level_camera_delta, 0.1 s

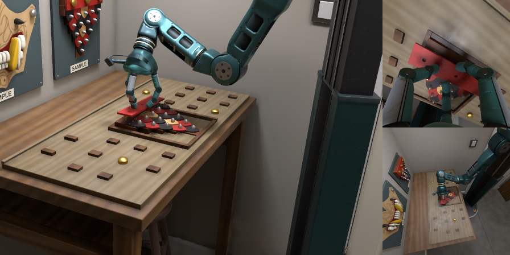R -122 514 1370, -2 100 -7, 38 7 92, 42, tips 0 -25 151, 27 16 153, -27 15 153. Base. Camera 601, 3 39 92, 100 -7 0

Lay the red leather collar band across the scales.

R492505511504500498484t500501500i493496497m507496498 B500500500
